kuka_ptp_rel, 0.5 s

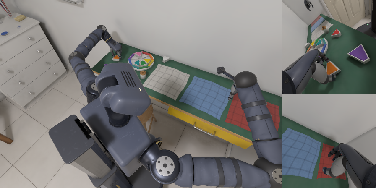R joints 100 50 -75 103 72 -88 51, 576 -221 997, 0 0 -100, 100 0 0, 25, tips 15 19 125, 15 75 126, 7 44 74, -10 40 66, -21 39 60. L joints 73 84 -69 61 125 -97 -94, 417 582 852, 1 -3 -100, -28 96 -4, 28, tips 16 -16 124, 15 -73 125, 6 -45 63, -10 -43 56, -22 -41 51. Torso joints 538. Base. Camera -58 -277 1643, 37 47 -80, 74 -67 -5

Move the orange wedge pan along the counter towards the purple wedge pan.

R: PTP_REL {A1 0.00, A2 -0.05, A3 -0.02, A4 -0.05, A5 -0.01, A6 -0.01, A7 0.00}
R: GRIP(25.5)
L: PTP_REL {A1 -0.27, A2 -0.05, A3 -0.13, A4 -0.12, A5 0.13, A6 0.24, A7 -0.27}
L: GRIP(13.4)
L: SET_thumb({thumb_x -1.0, thumb_y 6.6, thumb_z 1.5})
L: SET_index({index_x -0.2, index_y -6.1, index_z 1.5})
